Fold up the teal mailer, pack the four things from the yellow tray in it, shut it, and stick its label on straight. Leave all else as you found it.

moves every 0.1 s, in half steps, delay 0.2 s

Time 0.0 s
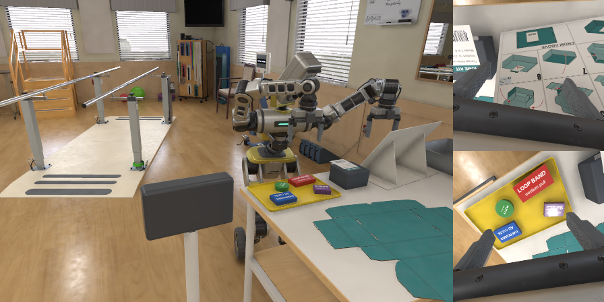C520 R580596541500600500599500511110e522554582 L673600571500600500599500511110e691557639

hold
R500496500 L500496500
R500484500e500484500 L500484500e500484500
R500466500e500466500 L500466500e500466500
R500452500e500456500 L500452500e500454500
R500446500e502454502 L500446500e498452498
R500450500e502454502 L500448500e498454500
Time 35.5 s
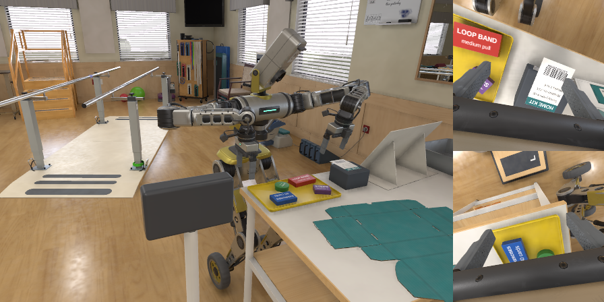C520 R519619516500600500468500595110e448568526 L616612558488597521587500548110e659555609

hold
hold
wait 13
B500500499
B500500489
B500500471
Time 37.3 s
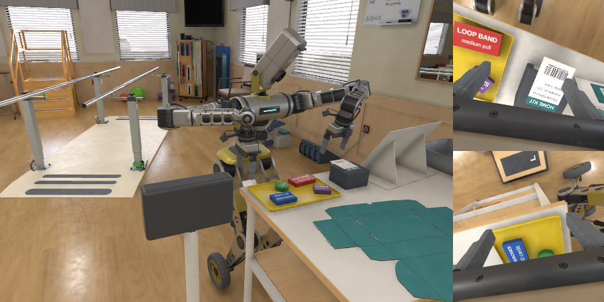C520 R519619516500600500468500595110e448568526 L616612558488597521587500548110e659555609

R498500500 L498500498 B500500455
B500500450
R498500500 B500500456
R500500500 B500500472
hold
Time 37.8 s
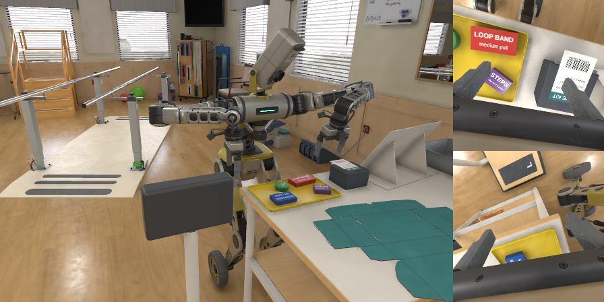C520 R506619519500600500480500598110e438568537 L607612548491597522593500537110e656555595

R504500499 L502500502
hold
R500500500
hold
hold
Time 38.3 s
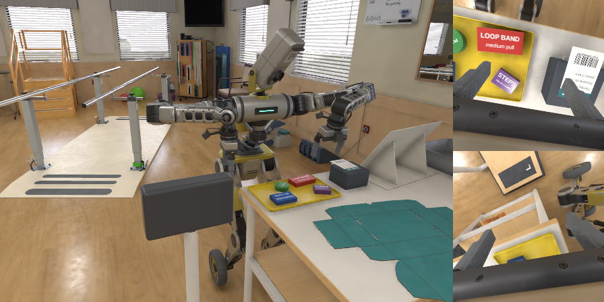C520 R503619520500600500483500599110e434568542 L605612546492597523594500534110e655555590

hold
R531504492500516500500 L515502485498502498500
R560506484500530500500 L531506469496502499500
R576508481500536500500 L539508461496504499500
R574508481500538500500 L540508463496504499500
R572508481500538500500 L537506462494504499500
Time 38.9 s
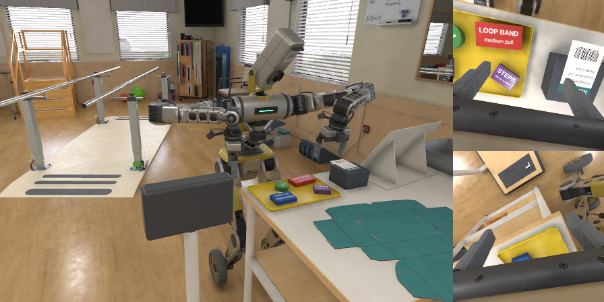C520 R509620519500600500494500600110e439567537 L608612543492597521594500533110e655556589

R574506481500536500500 L537506462494504499500
R574508481500536498500e568486464 L537506462493504497500
R572508481500536498500e569484470 L537506462
R572506481500536498500e570488474 L537506462495502497500
R574506481500536500500e574496475 L538506464494504499500
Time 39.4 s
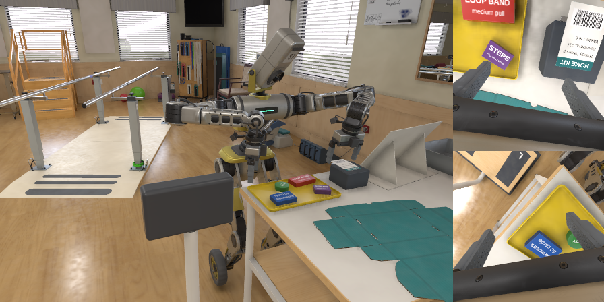C520 R529622514500600500528500596110e457563524 L618614533494598517596501529110e655558588

R574508483500536500500 L538506464494504499500
R572508483500536500500 L537506462493504497500
R572508481500538498500 L535506462493504497500e491500486
R572508481500538498500 L535506462493504497500e489498484
R574508481498536500500 L535510462
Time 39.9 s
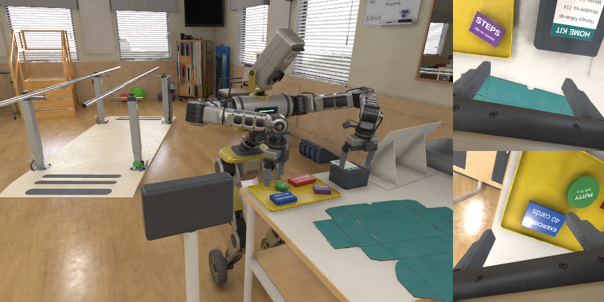C520 R548624509500600500558500581110e477562518 L628616523496599512596501526110e653560585

R574508481498536500500 L533514461496504499500
R574506481500536498500 L529520460494504499500
R570508482500536498500 L525524460491504498500
R566514483500536500500 L518528460493504497500
R558526482500534500500 L514532460493504497500
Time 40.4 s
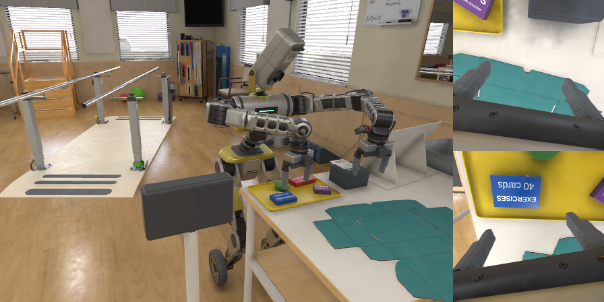C520 R568626504500600500582500557110e497564517 L637619513497600508597501523110e650562580

R542556483498520498500e551526508 L509536462
R526582487498506498500 L507536464494502499500
R511580492 L507536462494504499500
R502562498500500500500 L507534466493504497500
R496534509 L502522479
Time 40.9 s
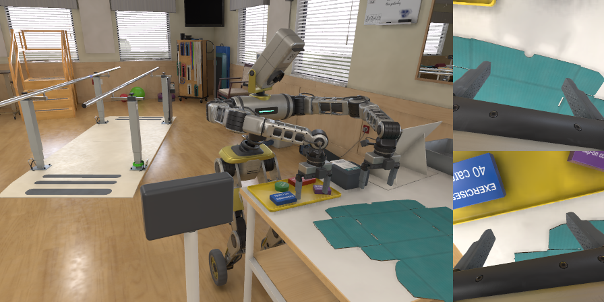C520 R581638500500600500593500537110e513571519 L640628502499600503598500520110e645568573

R492512522 L500508492
R487500535
R482500542
R479500549e472486493
R480500551e474484495
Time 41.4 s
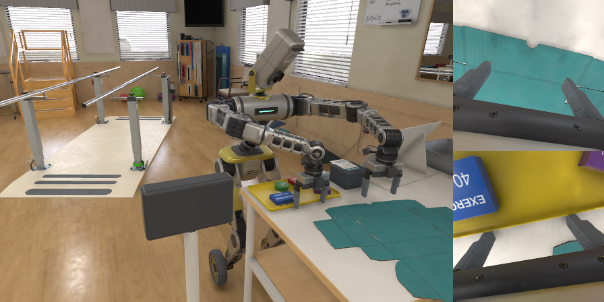C520 R580646503500600500593500536110e511575518 L641633497500600500598500518110e641572570

R480500551e479486496
R481500547e483490497
R487500535
R491500524
R495500513
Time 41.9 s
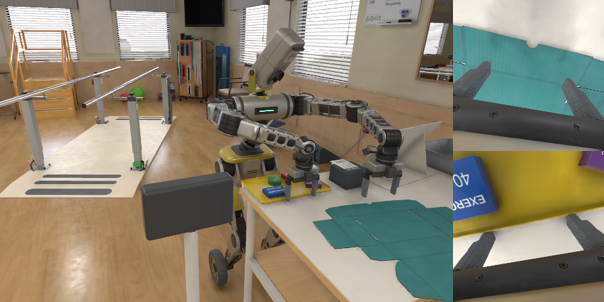C520 R575646516500600500593500536110e505571517 L641633498500600500598500518110e641571570

R499496504
R505484487
R512466469
R509444455
R504430448498500498500
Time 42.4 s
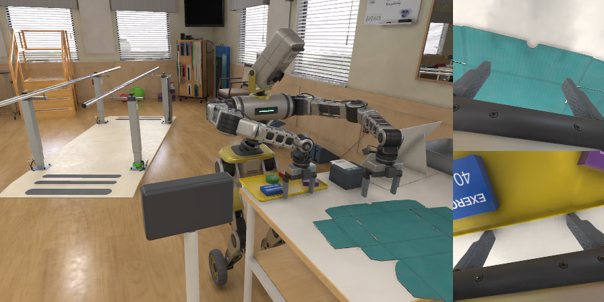C520 R574645519500600500593500536110e504570517 L641633498500600500598500518110e641571570

R490446431493500495500
R481472414489500494500e475484499
R472490404486500493500 L500500500
R472494404486500493500
R470496404486500493500
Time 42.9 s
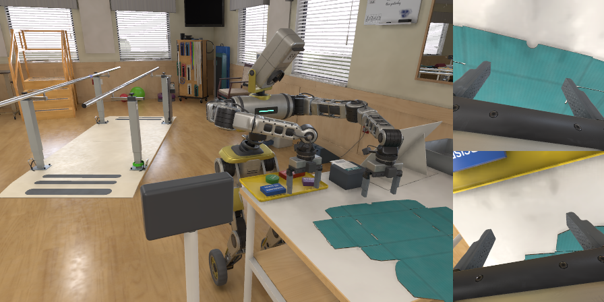C520 R573632502503600496593499536110e501565517 L641633498500600500598500518110e641571570

R472494404487500495500
R472494404487500495500
R472494404486502493500e495506497
R470494404486502493500e496504499
R470494404486500493500
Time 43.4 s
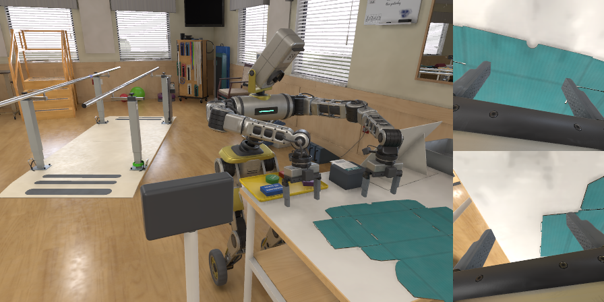C520 R566630477509598484593498537110e496568516 L641633498500600500598500518110e642571570

R472496404486500493500
R476496409487500495500
R485496444
hold
hold
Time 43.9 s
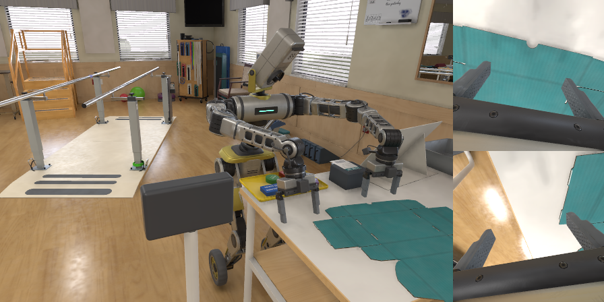C520 R558629451515595472593496537110e498571516 L641633498500600500598500518110e642571570

R500500500
hold
R500500500 L500508500
R500500500500500498500 L500544500
L500580500e494536493
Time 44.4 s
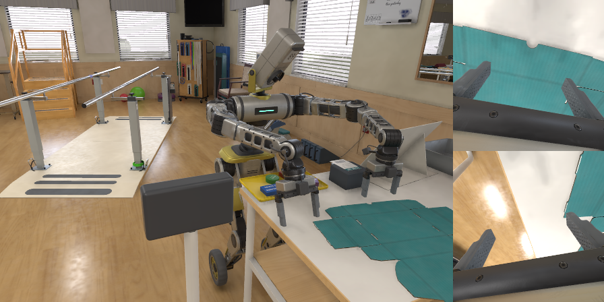C520 R557629449515595471593496537110e499572516 L641633498500600500598500518110e642571570

R500500500 L500574500e494532493
L500544500
L500518500
L494508501
L463508499500496500500
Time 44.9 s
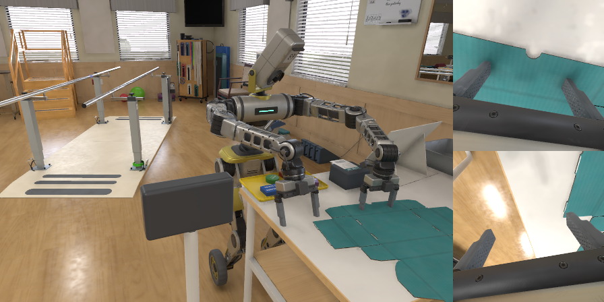C520 R557629449516594471593496537110e498572516 L641646498500600500598500518110e641578569

L426508499502494500500
L405508497502494500500
L404508497500494500500e478494482
Re502496500 L406508499500494500500e474492483
L404508501502494500500e470496482
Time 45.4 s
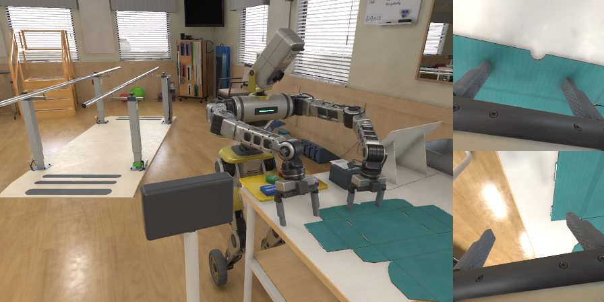C520 R557629449516594471593496537110e498572516 L627646497500600500597500523110e639577567

L402508501502494502500e465496480
L405508503500494500500
L404508509500494500500
L407508515502494500500
L415508521502494502500
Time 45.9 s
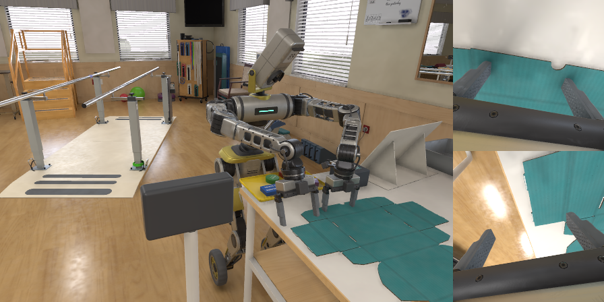C520 R557629449516594471593496537110e498571516 L603646497500600499596500529109e631575562

L422508526500494500500
L429508531500494500500
L431508534500494500500
L436508537502496502500e485490495
L442508538502496502500
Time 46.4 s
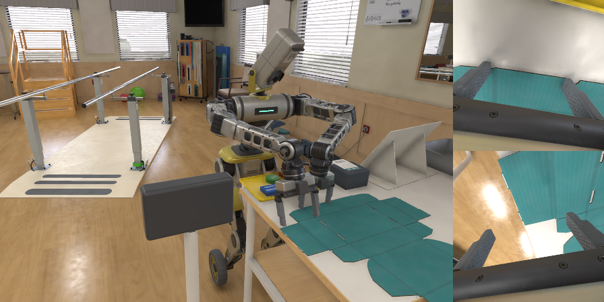C520 R557629449516594471593496537110e498571516 L583646503501600499594500534110e625574559

L456508535
L473508526
L485506515
L493502507
R502502500 L500480502
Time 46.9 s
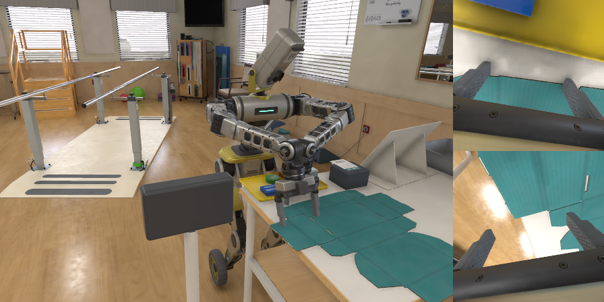C520 R557629449516594471593496537110e498571516 L573647510501600500593499536110e622571558

R502506500 L509458494
R500508500 L538450476494500501500
R500506500 L567462460487500498500
R500506500 L582470453485498497500
R500506500 L584474450485498495500e530482518
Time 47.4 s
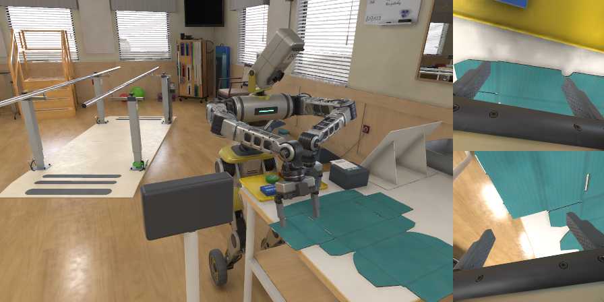C520 R557630449516594471593496537110e498572516 L577639508501600497593500536110e624569560

R500508498 L583478448485500495500
R500508498 L583480448485500497500
R500508500 L585486446485500497500
R500506500 L585492444485500495500
R498506500 L580500441485500495500
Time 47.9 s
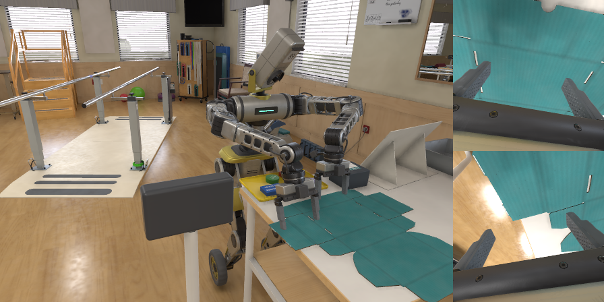C520 R558632448516594471593496537110e499573516 L600633494504599484593503537110e633566564

R500508500 L578504439487500495500e495516495
R500508500 L577508437485500497500e490518490
R500506500 L572508443485500497500
R500504500 L548506464
R500502500 L516502487
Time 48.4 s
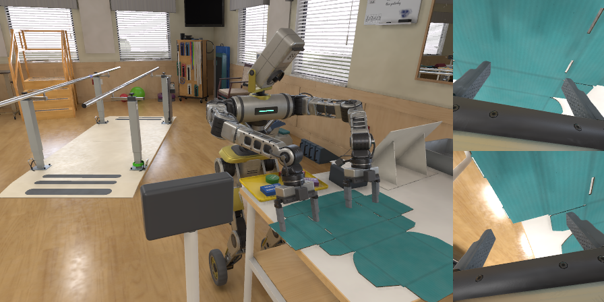C520 R557633449516594471593496537110e499574516 L621633478507595471593504536110e634570564

hold
hold
hold
hold
R523504534507498505500 L504506532507498503500
R548510566516496507500 L508510562516496507500
